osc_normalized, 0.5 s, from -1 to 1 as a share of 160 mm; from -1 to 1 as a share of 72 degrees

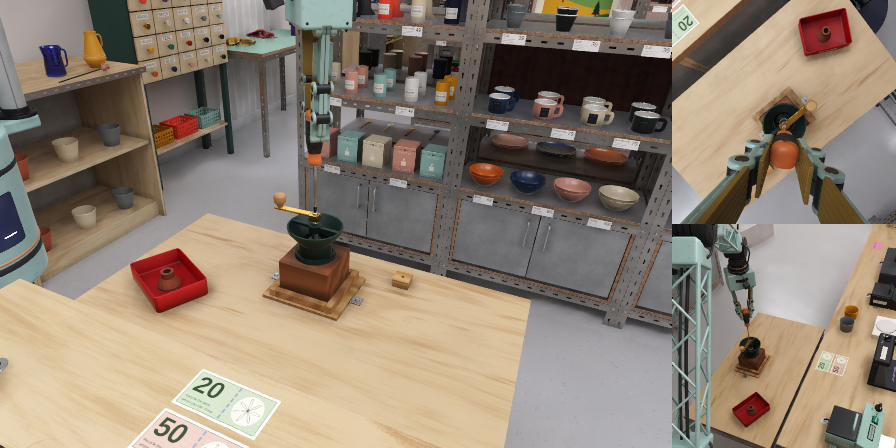R 776 260 1159, -1 0 -100, -69 72 0, 31. Base. Camera 1168 -457 1417, -38 78 -49, 89 45 2

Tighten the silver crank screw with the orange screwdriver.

[0.000, 0.000, 0.051, 0.000, 0.000, 0.118, 0.75, 0.000, 0.000, 0.000]
